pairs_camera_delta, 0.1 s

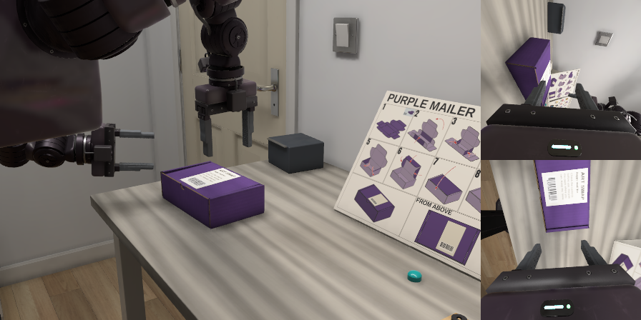R -24 -29 971, 2 93 36, 83 -22 52, 80. L -204 -20 1111, 98 2 18, 7 -97 -24, 60. Base. Camera 1269, -2 -96 -30

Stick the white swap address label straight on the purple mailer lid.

R: position x=+14 y=-3 z=-32 rotation rx=-0.3 ry=+0.0 rz=+0.0 | L: position x=+0 y=+0 z=-1 | base forward=+0 left=+0 turn_left=+0.0
